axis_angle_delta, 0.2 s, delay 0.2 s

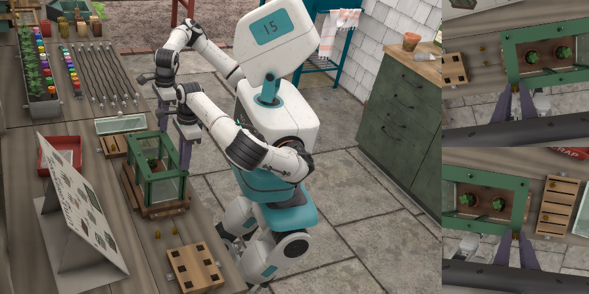R 393 -139 185, 0 1 -100, 17 -99 0, 17. L 356 88 185, 0 0 -100, 16 -99 0, 17. Base. Camera 614 1207 1079, -26 -77 -58, -96 24 11

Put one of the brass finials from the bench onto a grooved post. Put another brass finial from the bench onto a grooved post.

right position: 0.1 -0.1 -1.0; rotation: -0.26 -0.95 -0.15 0.1; gripper: 3.0
left position: 0.0 0.0 -1.0; gripper: 3.0
base: 0.0 0.0 0.0
